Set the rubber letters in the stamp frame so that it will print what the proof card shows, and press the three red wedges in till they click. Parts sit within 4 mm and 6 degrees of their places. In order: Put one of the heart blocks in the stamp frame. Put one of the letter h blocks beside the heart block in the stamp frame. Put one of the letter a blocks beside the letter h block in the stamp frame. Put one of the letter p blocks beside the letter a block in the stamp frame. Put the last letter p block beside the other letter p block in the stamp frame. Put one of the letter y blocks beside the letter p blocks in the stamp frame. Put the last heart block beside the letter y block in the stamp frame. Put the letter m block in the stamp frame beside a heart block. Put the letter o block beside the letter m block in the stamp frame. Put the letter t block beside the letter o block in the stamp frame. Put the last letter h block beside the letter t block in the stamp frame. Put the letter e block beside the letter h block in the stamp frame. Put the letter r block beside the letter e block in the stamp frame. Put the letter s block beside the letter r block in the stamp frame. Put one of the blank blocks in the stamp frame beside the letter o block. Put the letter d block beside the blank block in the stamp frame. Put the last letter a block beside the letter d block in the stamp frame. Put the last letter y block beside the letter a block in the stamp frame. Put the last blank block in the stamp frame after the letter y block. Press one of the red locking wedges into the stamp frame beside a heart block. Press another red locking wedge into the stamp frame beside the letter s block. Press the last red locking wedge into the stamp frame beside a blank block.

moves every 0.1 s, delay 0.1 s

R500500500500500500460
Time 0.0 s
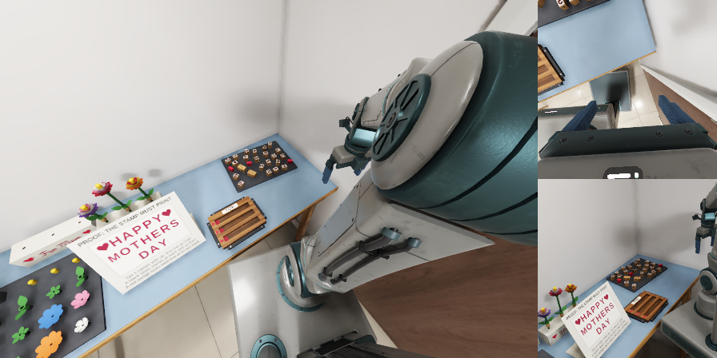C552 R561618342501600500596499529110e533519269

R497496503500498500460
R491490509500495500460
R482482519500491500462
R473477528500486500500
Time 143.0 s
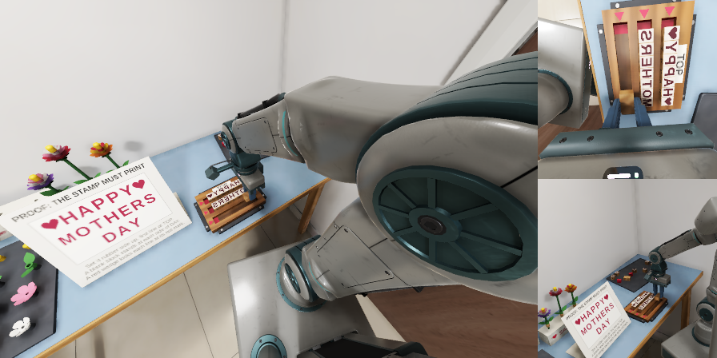C552 R486622327500600499443500582023e529519265

R500505500
hold
hold
hold
R501503500
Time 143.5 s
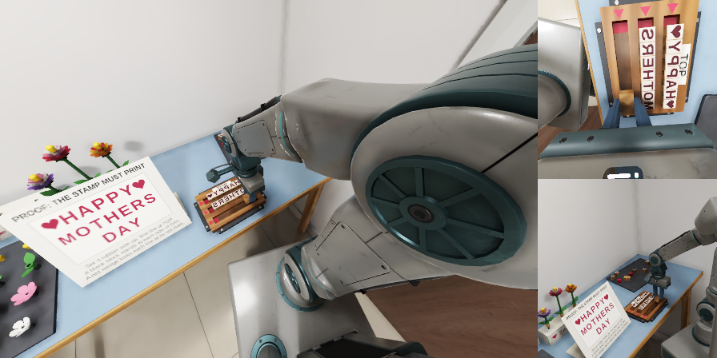C552 R486623327500600500443500582023e529519265

R502506500
R502508500
R501508501
R501508501
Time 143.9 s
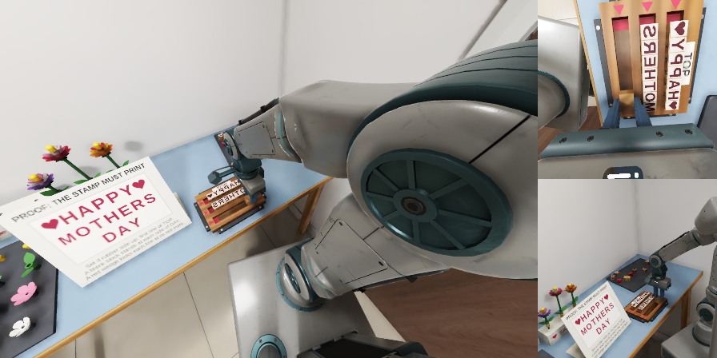C552 R486626327500600500443500582023e528519267

R501507501
R501504501501500500500
hold
hold
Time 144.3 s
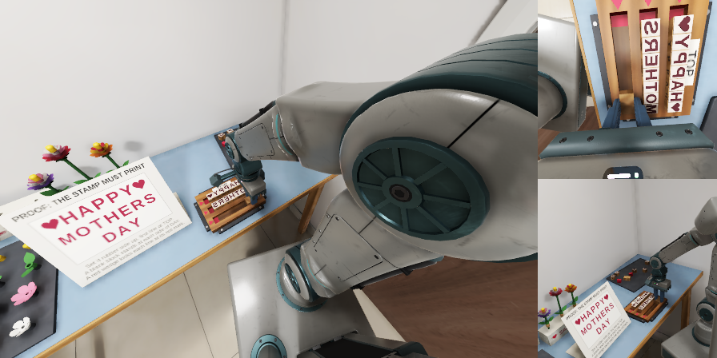C552 R487628327500600500443500582023e528519268

R500500500500500500510
R500500500500500500509
hold
hold
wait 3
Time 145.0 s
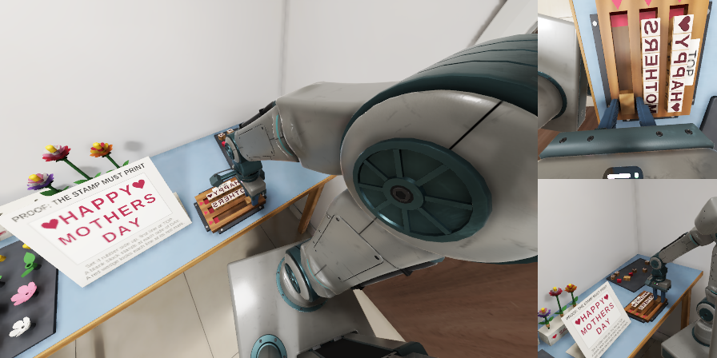C552 R487628327500600500443500582032e528519268

hold
R500494500
R500487501500501500500
R497479508500503500500
R493476516500507500500
R486481531500513500500
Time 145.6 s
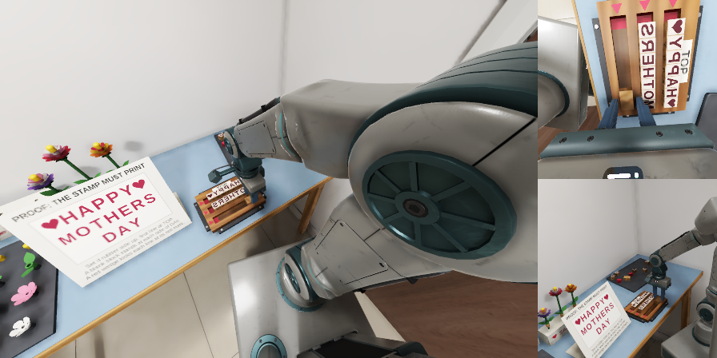C552 R486622329500600500445500584032e528519266

R480489543499518500500
R475497554499522500500
R473499559500525500500
R472500562501526500500
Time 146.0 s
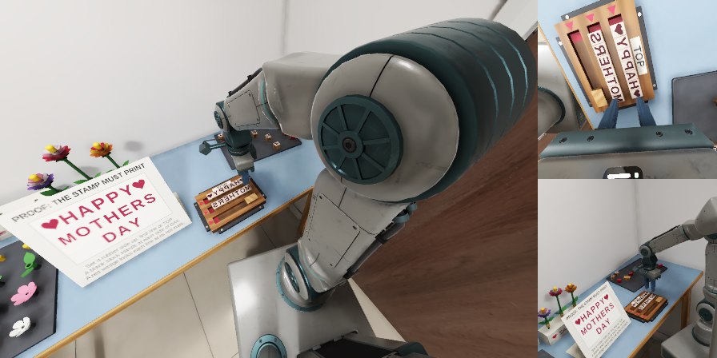C552 R478618347500600500469500595032e520520285

R471500563500526500500
R471501563500526500500
R471501562501527500500
R471500562501527500500
